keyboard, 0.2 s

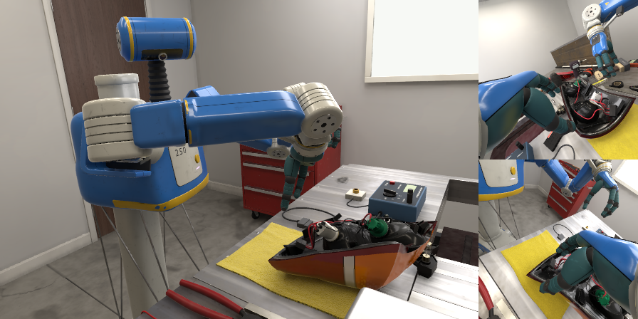R 91 268 636, -26 96 -1, 31 10 94, 75, tips 15 2 125, 21 92 126, 4 94 125. L 209 221 876, -7 88 -48, -55 36 75, 72, tips 15 -5 125, 21 -92 126, 4 -93 125. Base. Camera 489, -2 27 96, 100 6 0

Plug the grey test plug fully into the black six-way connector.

R> d5 f4 s1 x2 thumb 0 5 0 index 0 -3 -1 middle 0 -4 0 L> a7 f23 w13 i6 e8 l7 x8 thumb 0 3 0 middle 0 1 0
